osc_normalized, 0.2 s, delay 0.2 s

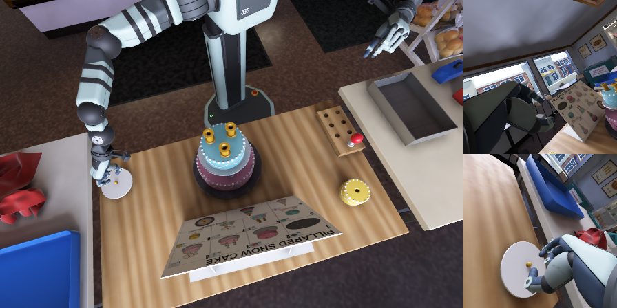R 330 -737 66, 4 5 -100, 30 -95 -3, 15, tips 14 19 90, 14 57 91, 5 36 62, -8 34 56. L 548 92 362, 13 -75 -64, -60 46 -66, 21, tips 13 -16 104, 13 -62 105, 5 -37 62, -8 -34 55. Base. Camera 775 -457 799, -37 17 -91, 52 85 -5

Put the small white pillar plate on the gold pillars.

[-0.003, -0.006, -0.003, -0.008, 0.001, -0.007, 0.68, 0.000, 0.000, 0.000, 0.002, 0.006, -0.003, 0.000, 0.000, 0.000, 0.000, 0.000, 0.000, -0.002, 0.001, 0.001, 0.000, 0.000, 0.000, 0.48, 0.000, 0.000, 0.000, 0.000, 0.000, 0.000, 0.000, 0.000, 0.000, 0.000, 0.000, 0.000, 0.000, 0.000, 0.000]
